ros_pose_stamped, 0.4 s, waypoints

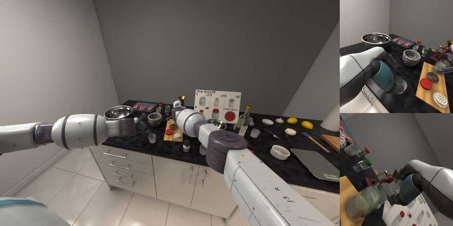R 1016 267 1055, 73 -17 -66, 65 48 59, 45, tips 22 25 154, 30 90 155, 5 91 155. L 654 415 1054, 54 -30 -79, -49 -87 -1, 62, tips 22 -17 154, 30 -99 155, 6 -100 155. Base. Camera 134 33 1556, 80 31 -51, 37 -93 0
right_pose: {position: {x: 1.0158, y: 0.2673, z: 1.0549}, orientation: {x: 0.489, y: 0.770, z: 0.137, w: 0.387}}
right_gripper: {position: 0.0454}
right_thumb: {thumb_x: 0.0215, thumb_y: 0.0248, thumb_z: 0.1535}
right_index: {index_x: 0.0302, index_y: 0.0902, index_z: 0.1545}
right_middle: {middle_x: 0.0053, middle_y: 0.0910, middle_z: 0.1551}
left_pose: {position: {x: 0.6545, y: 0.4148, z: 1.0542}, orientation: {x: 0.913, y: -0.243, z: 0.318, w: 0.078}}
left_gripper: {position: 0.0623}
left_thumb: {thumb_x: 0.0217, thumb_y: -0.0166, thumb_z: 0.1537}
left_index: {index_x: 0.0297, index_y: -0.0990, index_z: 0.1548}
left_middle: {middle_x: 0.0062, middle_y: -0.0996, middle_z: 0.1548}
base: {forward: 0.0000, left: 0.0000, turn_left: 0.000}

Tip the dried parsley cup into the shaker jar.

right_pose: {position: {x: 1.0116, y: 0.2784, z: 1.0556}, orientation: {x: 0.360, y: 0.793, z: 0.070, w: 0.486}}
right_gripper: {position: 0.0424}
right_thumb: {thumb_x: 0.0215, thumb_y: 0.0273, thumb_z: 0.1532}
right_index: {index_x: 0.0302, index_y: 0.0899, index_z: 0.1544}
right_middle: {middle_x: 0.0054, middle_y: 0.0891, middle_z: 0.1546}
left_pose: {position: {x: 0.6545, y: 0.4147, z: 1.0542}, orientation: {x: 0.913, y: -0.243, z: 0.318, w: 0.078}}
left_gripper: {position: 0.0625}
left_thumb: {thumb_x: 0.0219, thumb_y: -0.0164, thumb_z: 0.1537}
left_index: {index_x: 0.0297, index_y: -0.0989, index_z: 0.1548}
left_middle: {middle_x: 0.0062, middle_y: -0.0993, middle_z: 0.1548}
base: {forward: 0.0000, left: -0.0001, turn_left: 0.000}
